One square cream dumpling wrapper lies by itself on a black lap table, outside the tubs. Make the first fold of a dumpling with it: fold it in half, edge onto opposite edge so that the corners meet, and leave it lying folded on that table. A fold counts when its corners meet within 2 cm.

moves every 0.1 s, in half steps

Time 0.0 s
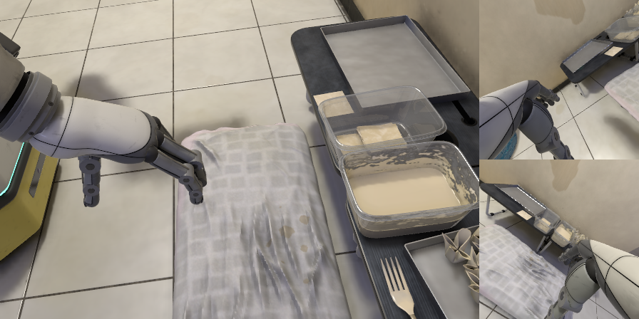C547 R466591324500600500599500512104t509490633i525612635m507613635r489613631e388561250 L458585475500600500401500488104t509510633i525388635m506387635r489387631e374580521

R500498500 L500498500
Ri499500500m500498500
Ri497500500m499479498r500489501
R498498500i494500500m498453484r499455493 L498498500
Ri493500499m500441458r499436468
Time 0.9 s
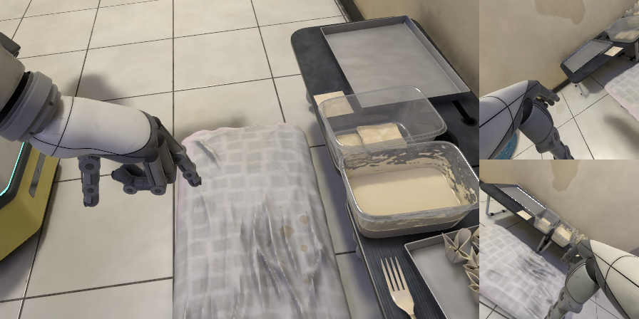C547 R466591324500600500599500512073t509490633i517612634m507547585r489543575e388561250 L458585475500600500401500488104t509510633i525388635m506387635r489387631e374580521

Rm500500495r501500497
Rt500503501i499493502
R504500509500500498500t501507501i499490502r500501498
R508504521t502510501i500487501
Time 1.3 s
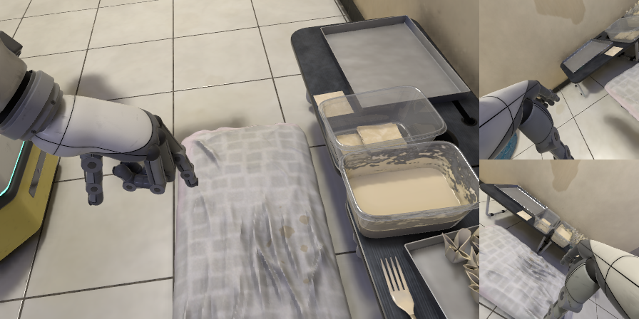C547 R466592325500600500599500512065t509495634i516604636m507547581r489543571e389561251 L458585475500600500401500488104t509510633i525388635m506387635r489387631e374580521

R518510537501500496500t502511500i500488500
R525514550500500492500t501509500i500490500
R534518566502500489500t502509500i500491500
R541522579501498487500t502509500i500496500
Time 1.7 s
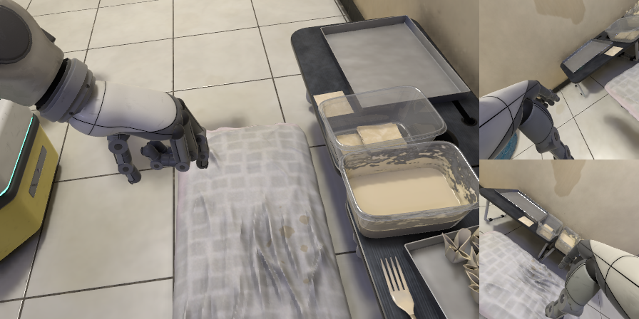C547 R473595336505600501599494512046t511507634i516591636m507547581r489543571e397568258 L458585475500600500401500488104t509510633i525388635m506387635r489387631e374580521

R545526587501498487500t501508500i500496500
R549528590501500485500t501503500
R551528589503500485500t500499500i500499500
R554528591503498485500t500504500i500494500m500500499r500500499
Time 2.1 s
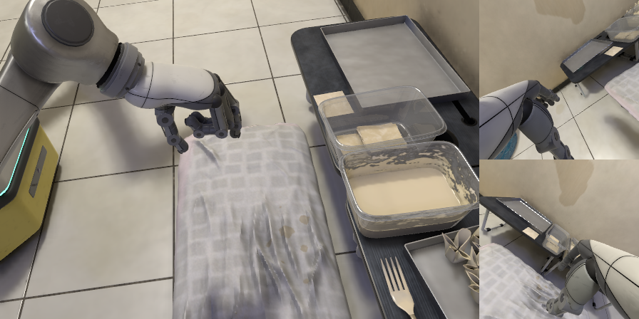C547 R483601355514599502598486513041t512511634i516589636m507547581r489543571e408578274 L458585475500600500401500488104t509510633i525388635m506387635r489387631e374580521

R555530589503498485500t500498500i500499500r500501500
R557532586501500485500t500502500r500501500e535530581
R560532583503500485500i500503500r500500501e531526579
R562530581503500485500m500500501e527524580
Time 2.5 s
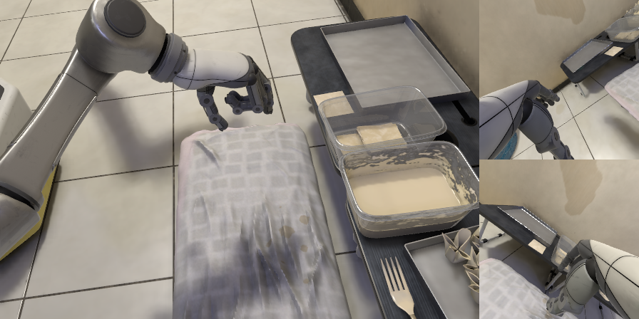C547 R496608373523597503596477513038t512513634i516588636m507547580r489544572e416584291 L458585475500600500401500488104t509510633i525388635m506387635r489387631e374579521

R565532578503500485500e523524581
R569534576503498483500e521520583
R569534567503498483500
R570534559503500485500
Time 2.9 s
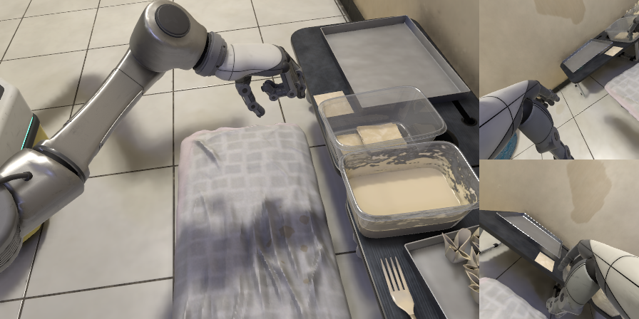C547 R511615388532595504594468513038t512513634i516589636m507547581r489543572e420588308 L458585475500600500401500488104t509510633i525388635m506387635r489387631e374580521

R567532549503500487500
R563528536501500487500
R552522524502500489500
R542518516502500491500
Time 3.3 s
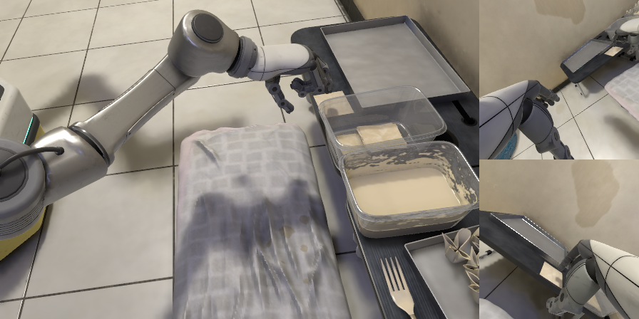C547 R523621396538592505592462513038t512513634i516589636m507547581r489543572e422589322 L458585476500600500401500488104t509510633i525388635m506387635r489387631e374580521

R532512508503500493500
R523506501
R512502500
R504500499502500498500
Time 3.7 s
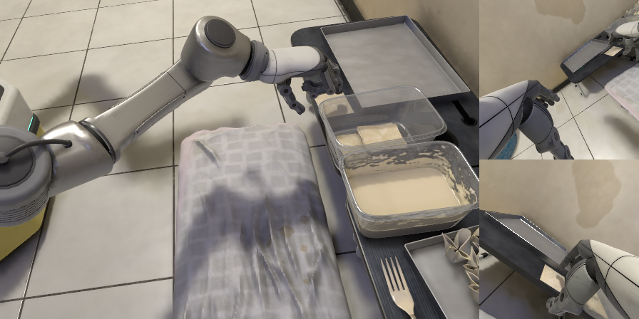C547 R527622397540592505591460513038t512513634i516589636m507547581r489543572e423588327 L458585476500600500401500488104t509510633i525388635m506387635r489387631e374580521

hold
hold
R500498498
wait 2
R499496496
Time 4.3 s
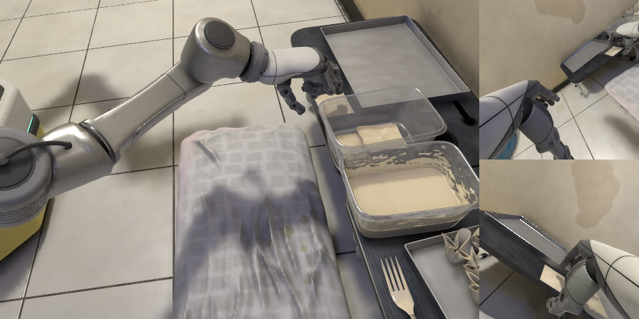C547 R528623397540591506590459513038t512513634i516589636m507547581r489543572e423589327 L458585476500600500401500488104t509510633i525388635m506387635r489387631e374580521

hold
hold
hold
R509514502501500496500e500502510
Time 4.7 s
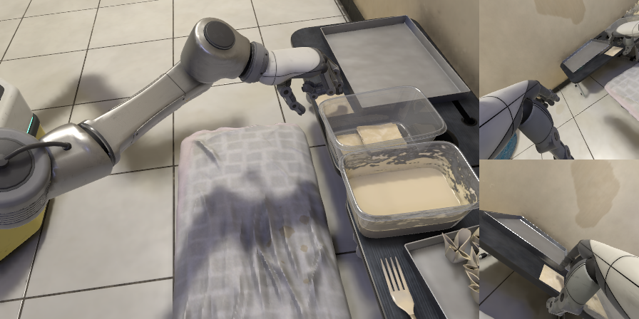C547 R528622396540591506590459513038t512513634i516589636m507547581r489543572e423589326 L458585476500600500401500488104t509510633i525388635m506387635r489387631e374580521

R515530503501498494500
R513532501
R506520499500500498500
R502512500
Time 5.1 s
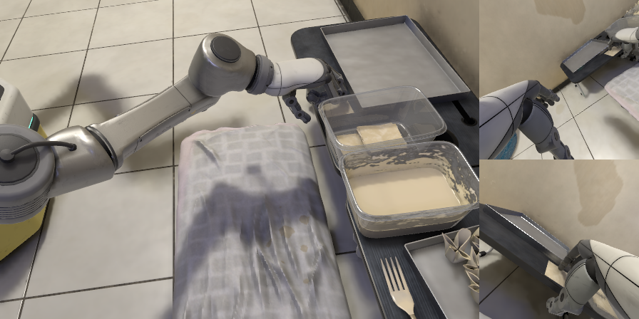C547 R530628397543590506589457513038t512513634i516589636m507547581r489543572e422590329 L458585476500600500401500488104t509510633i525388635m506387635r489387631e374580521

R500510500t500499500i500499500
R498506498502500498500t500498500i500500499
R495504497t500503500i501495500m500500499r500500499
R493502497t500508499i501490499m500500496r500500497
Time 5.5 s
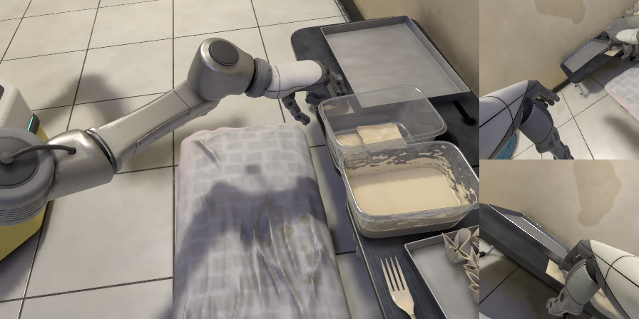C547 R530629397544589506588455513039t513514634i516590635m507547580r489543571e421591329 L458585476500600500401500488104t509510633i525388635m506387635r489387631e374580521

R493500497500500500500t500507499i501490500
R493500497t500498500i500501500m500500501r500500501
R493502495500500500500t500498500i500503500r500500502
R493500495t500501500
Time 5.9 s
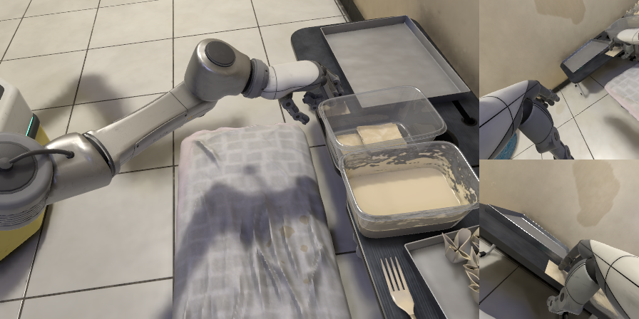C547 R529629396545589506588455513036t513516634i516590635m507547580r489543571e421592328 L458585476500600500401500488104t509510633i525388635m506387635r489387631e374580521

R493498497502500498500
R494496499
R494496499t501504500
R493494497t501507500
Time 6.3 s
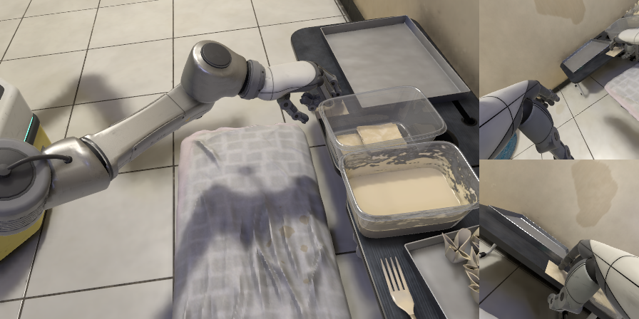C547 R528629396546589507588454513033t514520634i516590635m507547580r489544571e420593327 L458585475500600500401500488104t509510633i525388635m506387635r489387631e374580521

Rt499500500i500497500
R500492498499502513500t500503500i501492500m500500498r500500498
R504490499495502526500t500498500i500497500m501500500r501500500
R506486501495500534500t501503500i500495500m500500501r500500501
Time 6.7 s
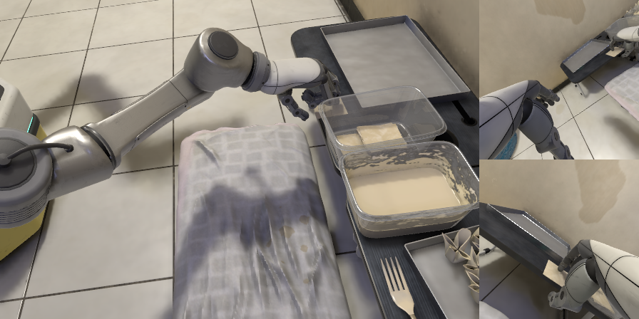C547 R527628396538592505591461513027t514523634i517585635m507547579r489544570e422590327 L458585476500600500401500488104t509510633i525388635m506387635r489387631e374580521

R508488500494500538500i499494500m500500501r500500501
R510488500494500540500t501506501i500490501
R513492501494500540500t501503500i500489500
R512496500494500538500t500502500i500488500
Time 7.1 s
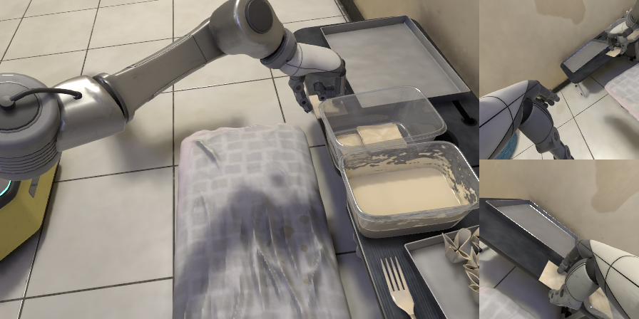C547 R529625396512599502598487514020t515527634i516580636m507547580r489544571e428577336 L458585476500600500401500488104t509510633i525388635m506387635r489387631e374580521

R508500500495500534500t501503500i500493500
R502504500497500523500i500494500e506448558
Ri500494499
R495510497i501495499e506482501
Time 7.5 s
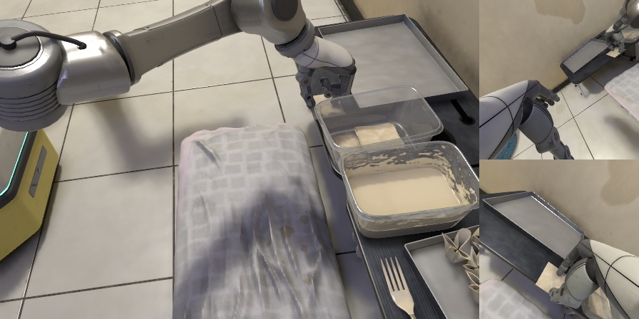C547 R530624397496600499599504515015t515530634i516574636m507547580r489544571e430567347 L458585475500600500401500488104t509510633i525388635m506387635r489387631e374580521

R488534500497498513500t500505498i501491498m500500498r500500498e500468547
R496520499497500517500t501510497i502488497m500500496r500500497e488448609
R504498499500502510500t501509497r500500497e478460603
R508480498t500507499i499504503m500500497r500500497
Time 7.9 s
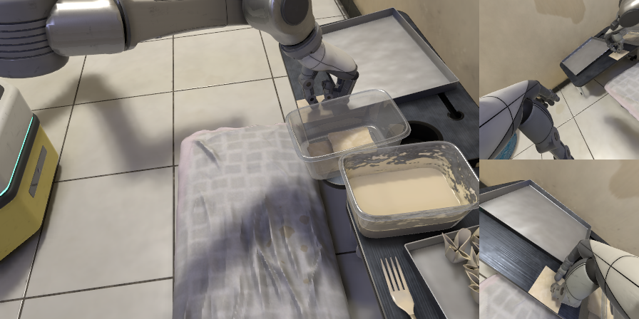C547 R530626397489599499598511515000t517539631i518559632m507547576r489544568e429558361 L458586476500600500401500488104t509510633i525388635m506387635r489387631e374580521

R502486498500502498500t499503500m500500497r500500497
Rt499502500i500499500m500500497r500500497
Rt498492503i498509503m500500503r500500502
Ri498511503m500500506r500500505
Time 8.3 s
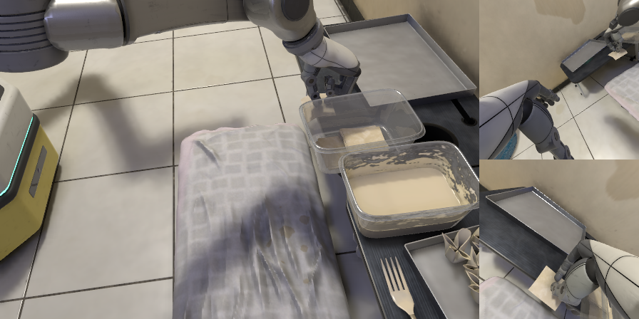C547 R531624397490599499598510514000t516537633i518560633m507547576r489543567e429557362 L458585475500600500401500488104t509510633i525388635m506387635r489387631e374580521

Rt499493502i498513504
Ri498513503r500500503
Ri498513503
Ri498513503
Ri498514503
Ri498514503
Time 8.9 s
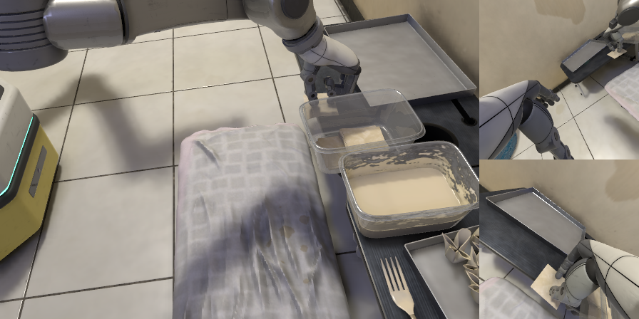C547 R531624397490599499598510514007t516533634i517565635m507547580r489543571e429557362 L458585476500600500401500488104t509510633i525388635m506387635r489387631e374580521

Ri498514503
Ri498514503
Ri498515502
hold
Ri498514502
R495500497e503496485
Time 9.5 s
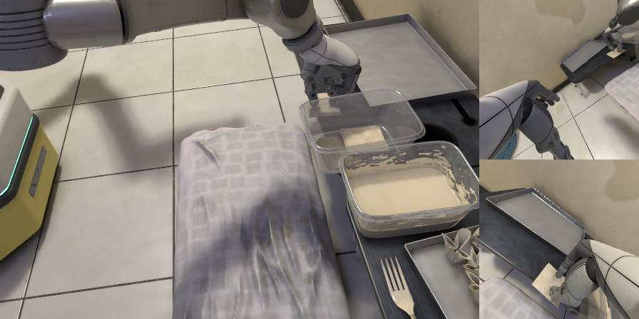C547 R531624397490600499598510514009t516533634i517568635m507547580r489543571e429557362 L458585476500600500401500488104t509510633i525388635m506387635r489387631e374580521

R495490497t500499500i498515502e512486461
R493486495500502498500t500497500i498515501e521482434
R489484496501504494500t500499500i499506500e522480420
R487486497501504487500t500497500i501496499e518480419
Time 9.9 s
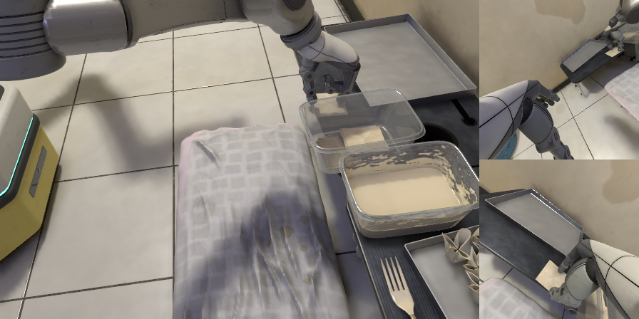C547 R530622397491600498599509513018t515531634i515583637m507547580r489543571e433553350 L458585476500600500401500488104t509510633i525388635m506387635r489387631e374579521

R485492499503506483500i502490499
R485496499504508481500t499495500i501494499
R485500499504508479500t499498500i500496499
R488506500503506475500t499495500i500502499
